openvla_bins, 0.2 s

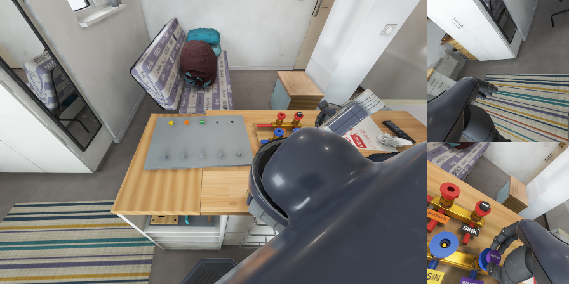R 489 -67 745, 0 67 74, 21 -72 66, 21, tips 16 29 124, 24 64 125, 6 64 125, -10 43 56, -22 42 51. L -509 350 336, 0 67 74, 71 53 -48, 96, tips 15 12 123, 21 -106 124, 4 -106 125, -13 -107 122, -28 -104 102. Base. Head -45 48. Camera 1549, 0 -67 -74

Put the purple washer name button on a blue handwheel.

128 131 131 128 128 128 17 128 128 128 128 128 128 128 128 128 128 128 128 128 128 128 128 128 128 128 128 128 255 128 128 128 128 128 128 128 128 128 128 128 128 128 128 128 128 128 128 128 128
